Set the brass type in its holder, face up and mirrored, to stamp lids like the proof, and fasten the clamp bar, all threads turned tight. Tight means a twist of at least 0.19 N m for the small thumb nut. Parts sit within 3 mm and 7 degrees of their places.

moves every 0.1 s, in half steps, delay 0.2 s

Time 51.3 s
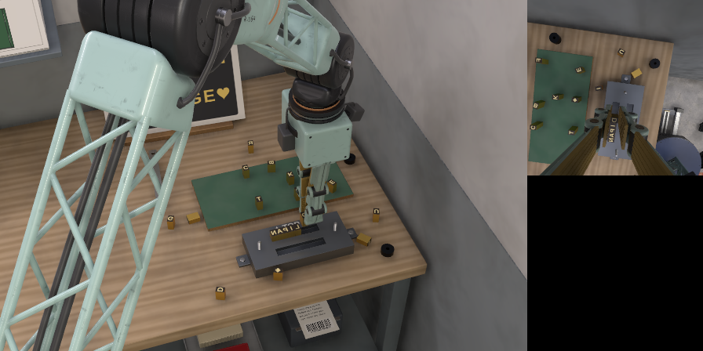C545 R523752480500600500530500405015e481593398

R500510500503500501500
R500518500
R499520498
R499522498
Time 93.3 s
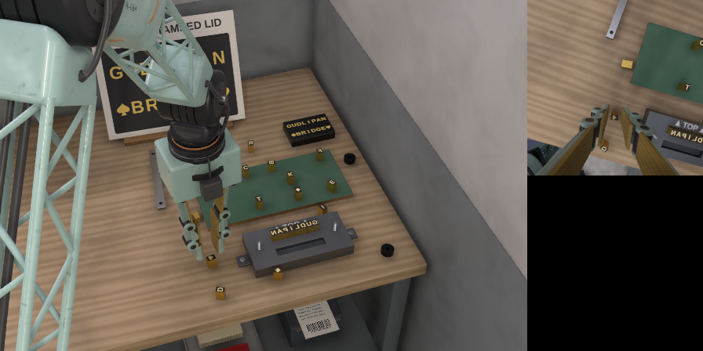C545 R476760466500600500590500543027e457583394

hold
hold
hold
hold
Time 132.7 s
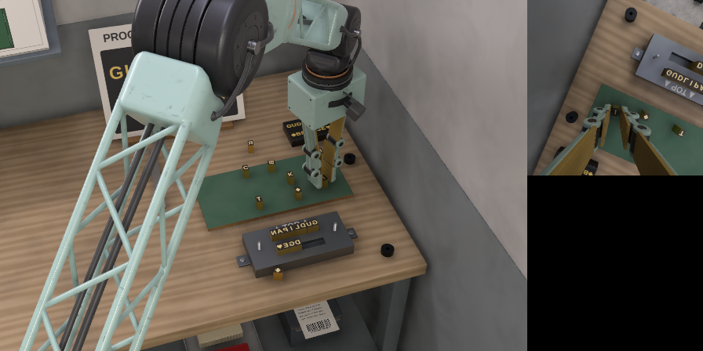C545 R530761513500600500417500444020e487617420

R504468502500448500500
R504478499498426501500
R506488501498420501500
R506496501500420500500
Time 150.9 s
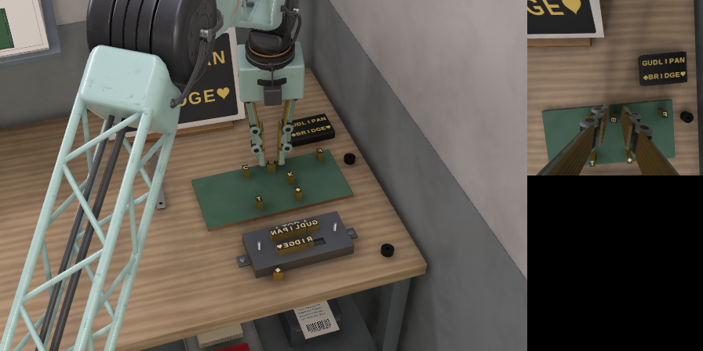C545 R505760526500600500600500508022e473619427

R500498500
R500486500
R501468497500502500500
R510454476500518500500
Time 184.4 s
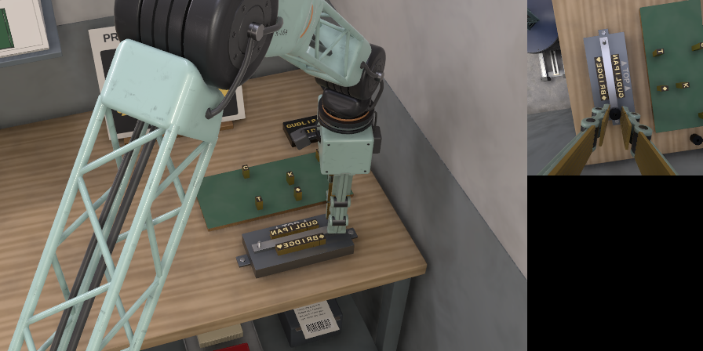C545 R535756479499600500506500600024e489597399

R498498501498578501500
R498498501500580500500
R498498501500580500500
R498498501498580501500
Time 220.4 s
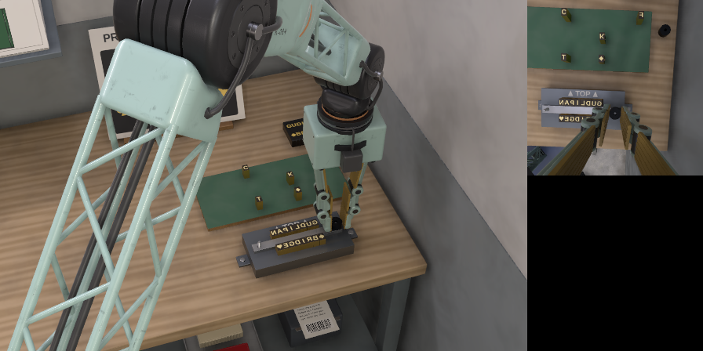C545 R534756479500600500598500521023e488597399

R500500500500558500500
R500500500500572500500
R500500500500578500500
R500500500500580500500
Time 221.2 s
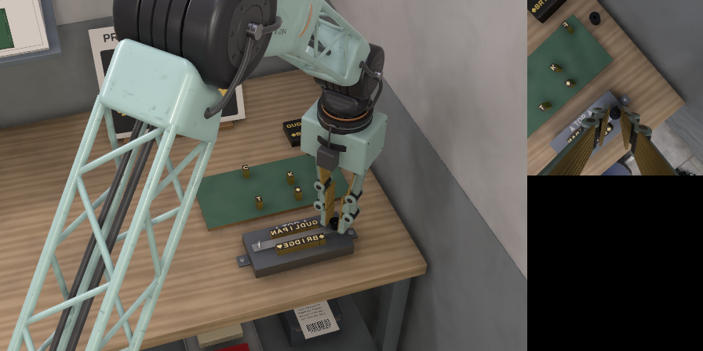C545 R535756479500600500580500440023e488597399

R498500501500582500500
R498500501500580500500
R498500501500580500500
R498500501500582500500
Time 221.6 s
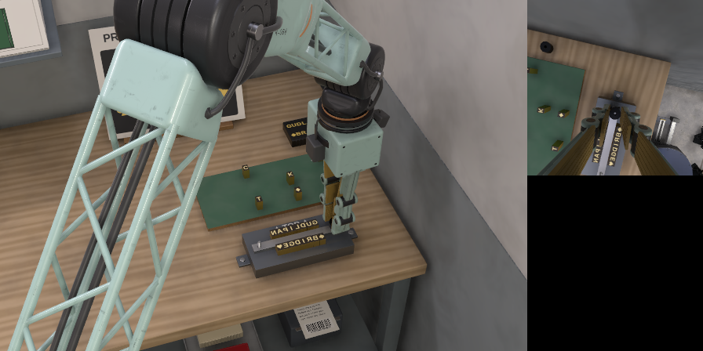C545 R535756479500600500531500405023e488597399

R498500501501582502500
R500500500501576502500
R500500500500564500500
R500500500500540500500
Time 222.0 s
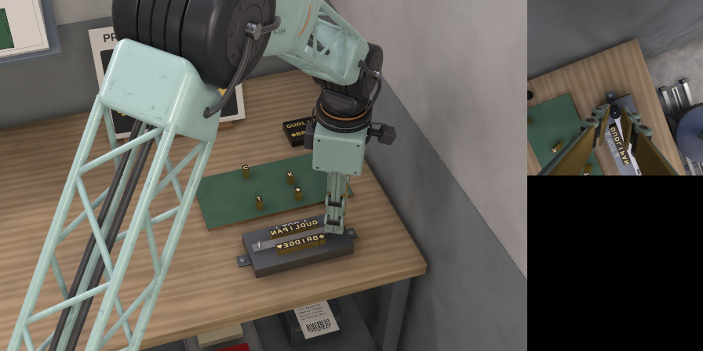C545 R534756479500600500473500404024e488597399

hold
hold
R500500500500538500500
R502500499500572500500
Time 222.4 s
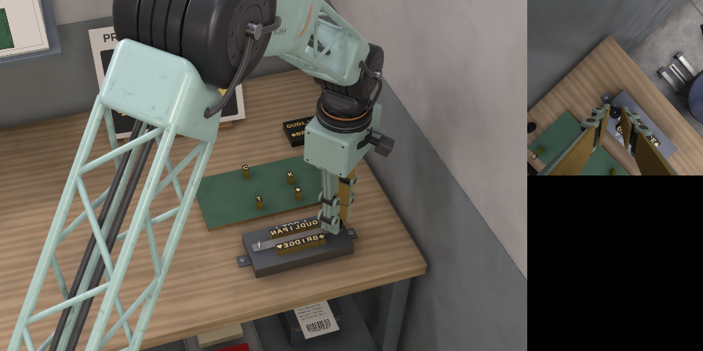C545 R534756479500600500445500416023e488597399

R500500500500584500500
R500500500498582501500
R500500500498582501500
R500500500500584500500
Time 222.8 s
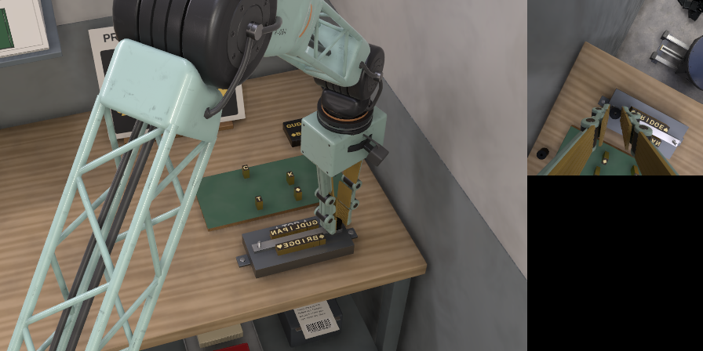C545 R534756479500600501416500445024e488597399

R500500500502584499500
R500500500500584500500
R500500500498564501500
R500500500498530501500
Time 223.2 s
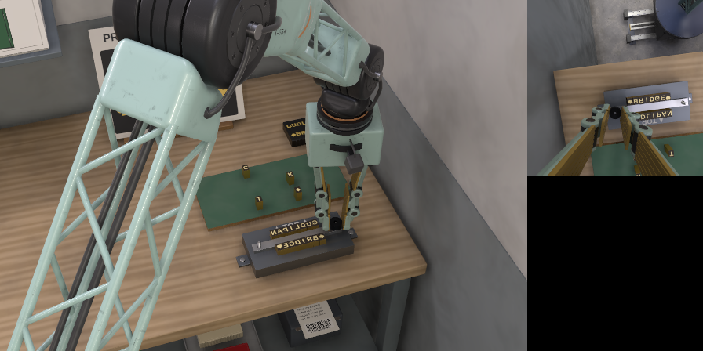C545 R534756479500600501400500496024e488597399

hold
hold
R500500500500500500512
hold
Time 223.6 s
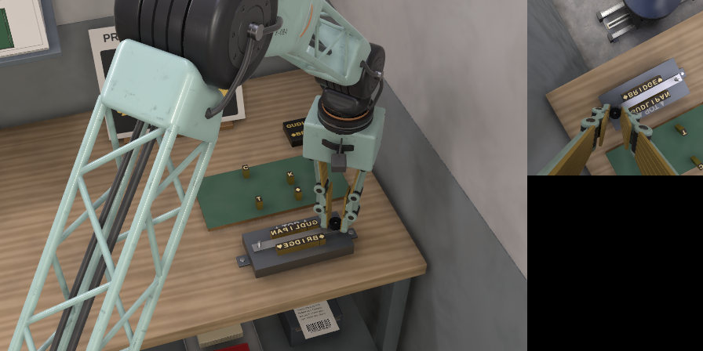C545 R535756479499600500405500531024e489598399

hold
hold
R500496500
R499486503502496499500
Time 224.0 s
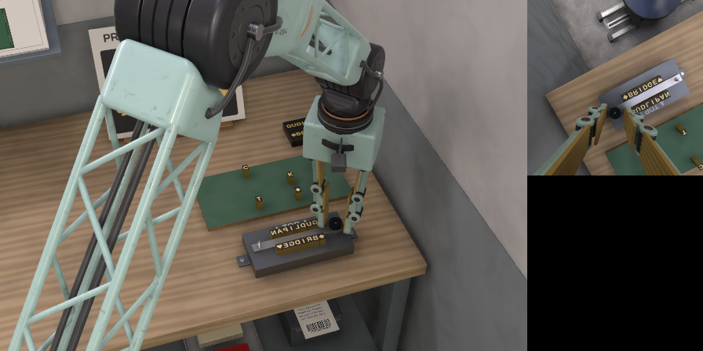C545 R535756479499600500405500531036e489598399

R502478513502484499500
R507484534501454497500
R510496554501428494500
R513502564501416494500
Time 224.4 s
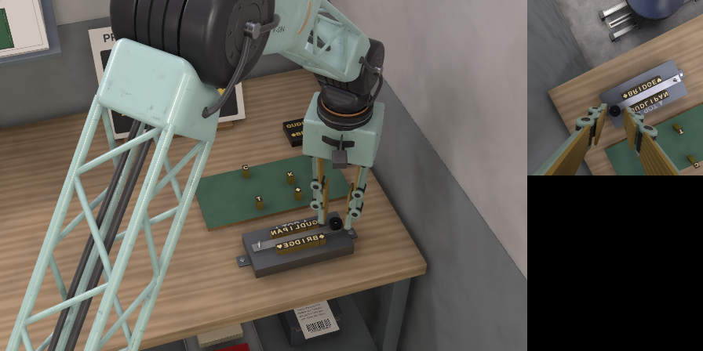C545 R535754479500600501404500529036e488597399

R513500564501414494500
R513504564501414494500
R511500563502416492500
R513500561502416492500
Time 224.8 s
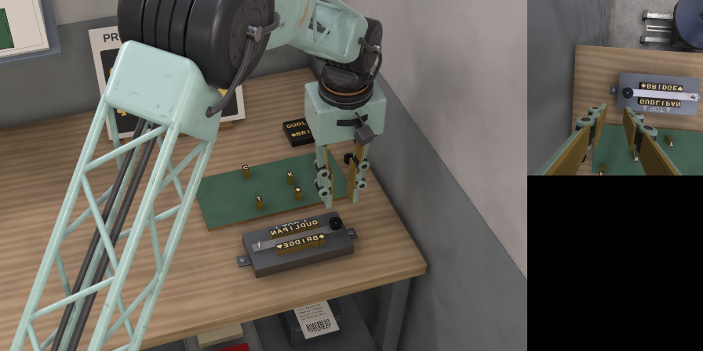C545 R537752492502600501405503468036e488602405

R513500564502416492500
R513502564502416492500
R511502563500416490500
R513502561499416488500
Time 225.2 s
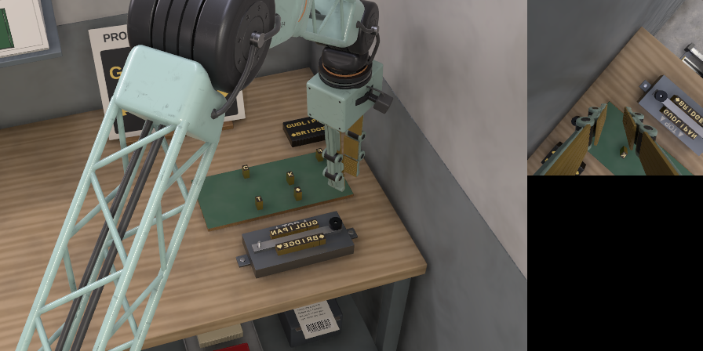C545 R540752506506600503443506418036e488609412

R513502564498416489500
R511504563498418489500
R512512560498422489500
R510522554498430489500
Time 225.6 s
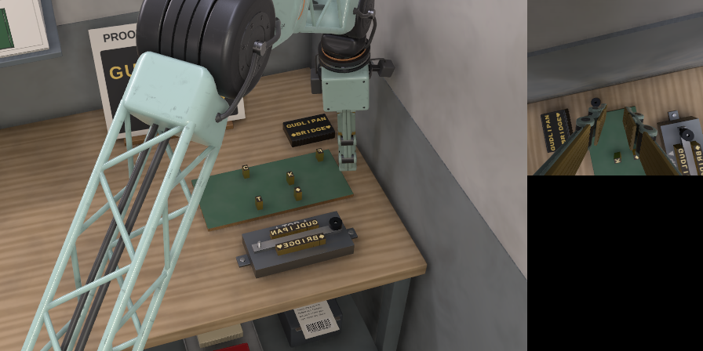C545 R543752520509599505504505400036e489617419

R508530536499452491500
R504530517501478494500
R501516504503494498500
hold
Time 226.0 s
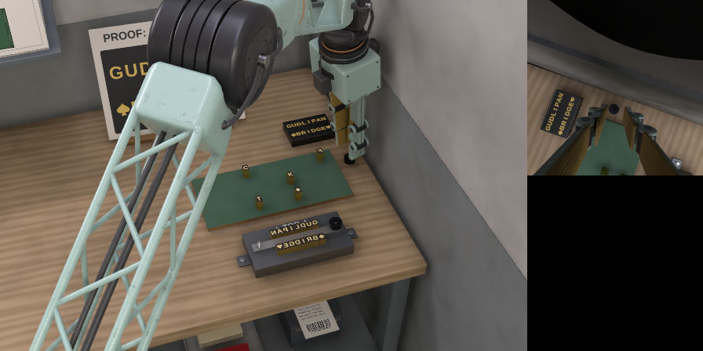C545 R545757530512599507551500414036e489626426

hold
R502500499
hold
hold
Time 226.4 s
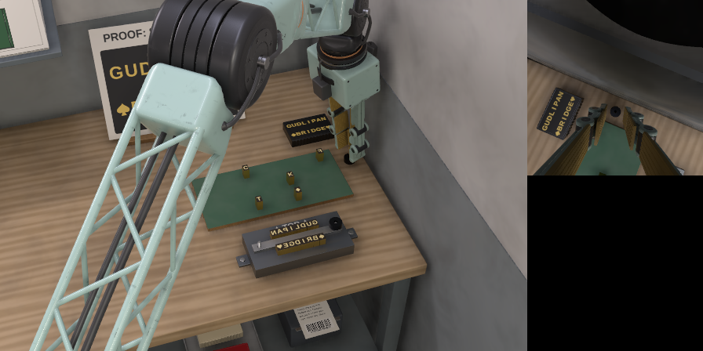C545 R545758531513599508554500416036e489627426

R500510500500498500500
R500522500
R500528500
R499524498502500499464
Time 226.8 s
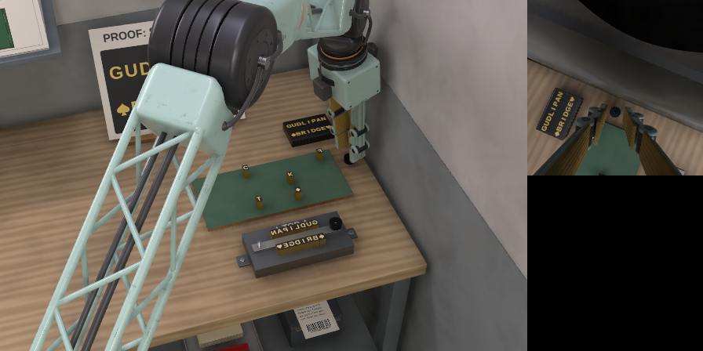C545 R545759531513599508554500416036e489627426

R499514498
hold
hold
hold
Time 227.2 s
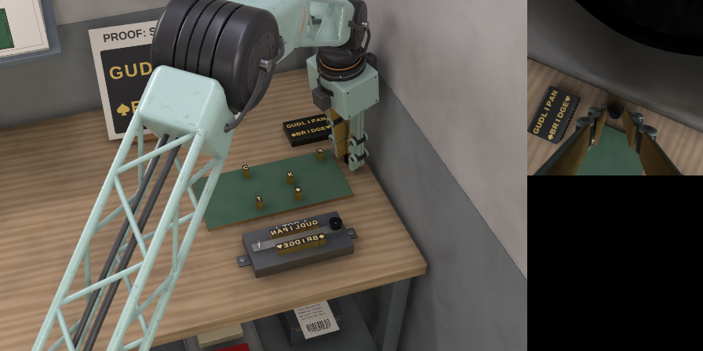C545 R545764531513599509554501416036e490628427

hold
R500498500
R500484500
R498466497498498501500
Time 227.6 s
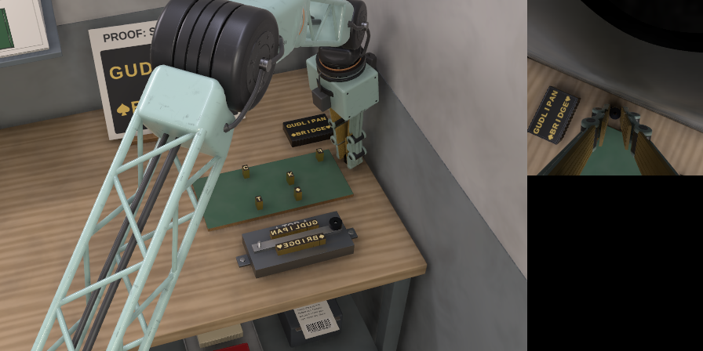C545 R545764531513599509554501416023e490628427

R489442484496482501500
R478434469494464502500
R464450452491444501500
R459480441489430502500
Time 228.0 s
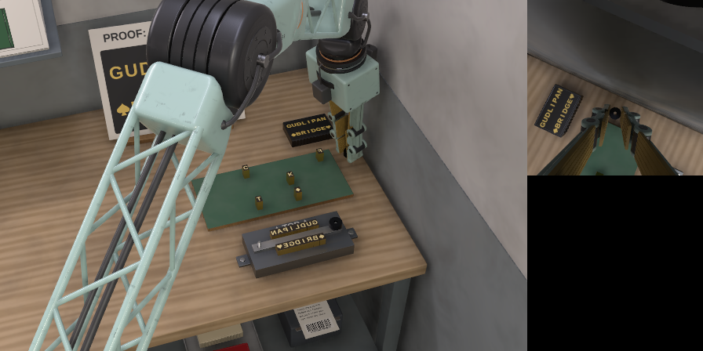C545 R544758530513599509559500419023e489624425

R456498436488424503500
R456498436489426505500
R455500438490426507500
R457500437490426507500
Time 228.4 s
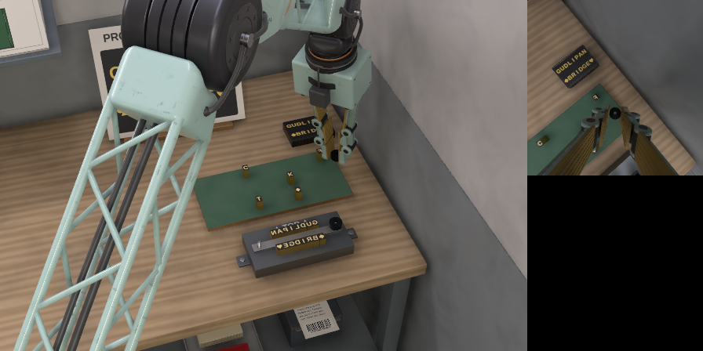C545 R536751518509599509590496456023e485612416

R456498436490426507500
R454500437493426507500
R454500437495426506500
R457500437496426508500
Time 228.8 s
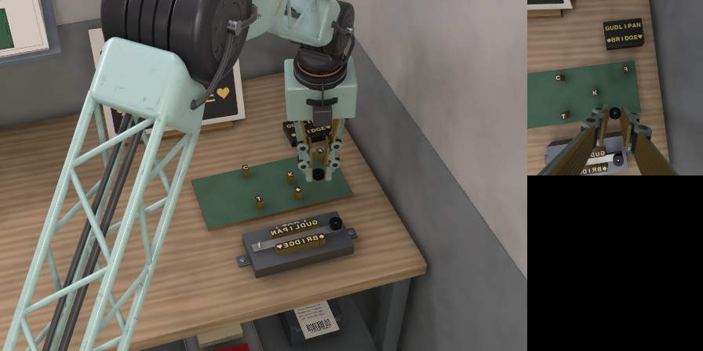C545 R526751504502600506599497511023e482603409

R455500438497426507500
R455500438498426508500
R454498437498426508500
R457498437500426510500
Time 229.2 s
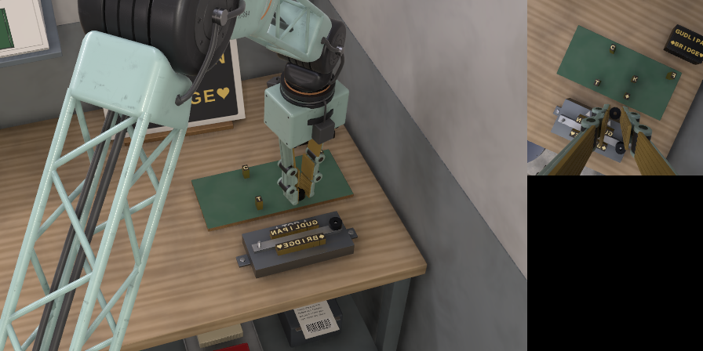C545 R517751491496600504579500562023e479596402

R457500437501426509500
R458502439502428511500
R460502445503434508500
R470506460502452506500
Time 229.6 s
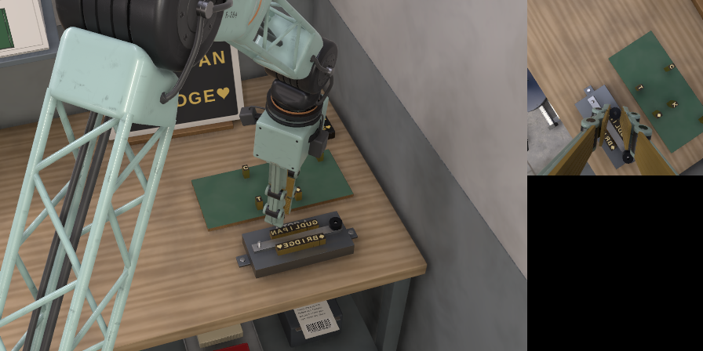C545 R507751477490599502534501594023e477589395

R482508474501470504500
R493508490498486504500
hold
R500500500
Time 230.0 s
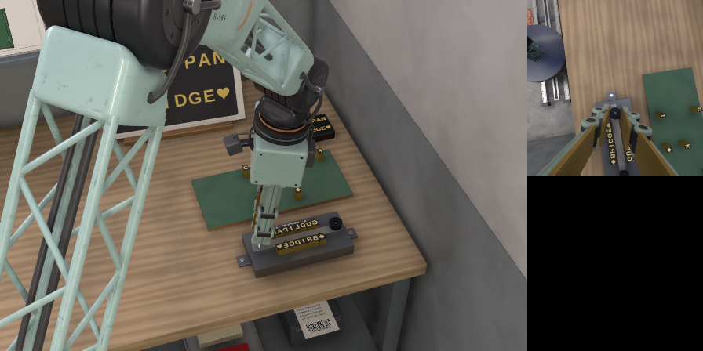C545 R500751468486599501497499600023e475586391

hold
hold
hold
R500502500
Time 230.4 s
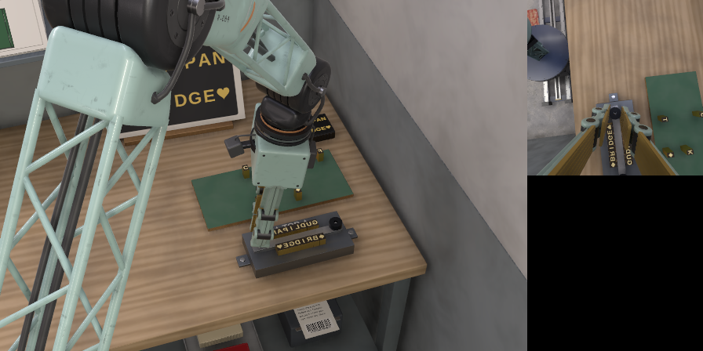C545 R500752468484599499495500600023e476587392

R498504501
R498506501
R498508501
R500508500
R500508500
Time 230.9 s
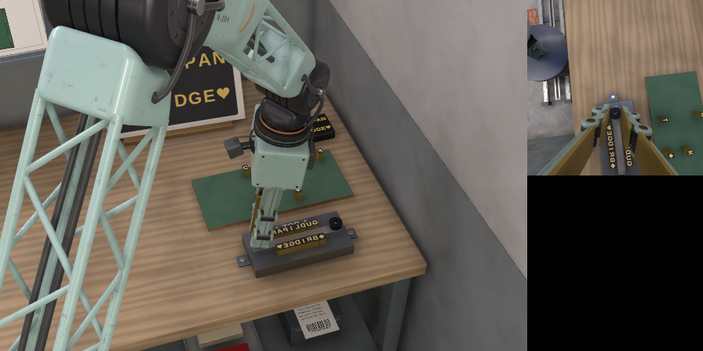C545 R500753468484599499495500600023e476587392

R500508500
R500510500
R499508498
hold
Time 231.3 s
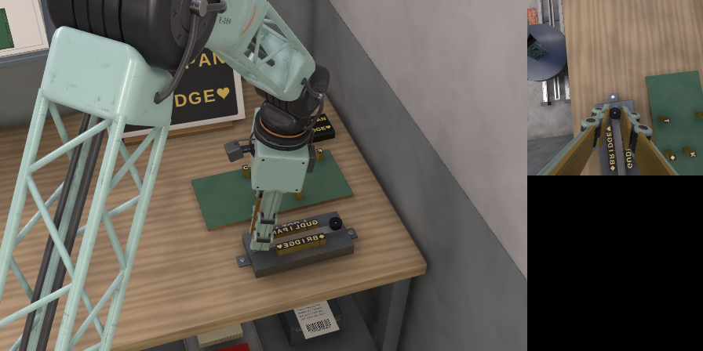C545 R500755468484599499495500600023e476588393

hold
R500500500
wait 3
R500500500500500500510
R500500500500500500508
